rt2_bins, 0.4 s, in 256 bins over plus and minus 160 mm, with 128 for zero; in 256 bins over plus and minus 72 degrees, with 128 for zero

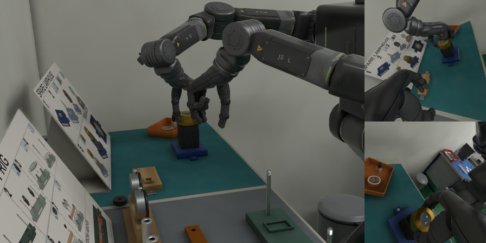R 483 -114 113, 1 0 -100, -89 -46 0, 49, tips 16 15 125, 24 78 126, 6 79 125, -10 43 56, -22 42 51. L 484 146 174, 0 0 -100, -57 82 0, 43, tips 15 -17 124, 23 -76 125, 6 -76 125, -10 -40 66, -22 -40 60. Base. Camera 745 1104 471, -19 -94 -29, -98 21 -4

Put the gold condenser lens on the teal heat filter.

0 128 127 128 128 128 45 164 128 128 128 128 128 128 128 128 128 128 128 128 128 128 128 128 128 128 128 128 128 141 128 128 128 128 128 128 128 128 128 128 128 128 128 128 128 128 128 128
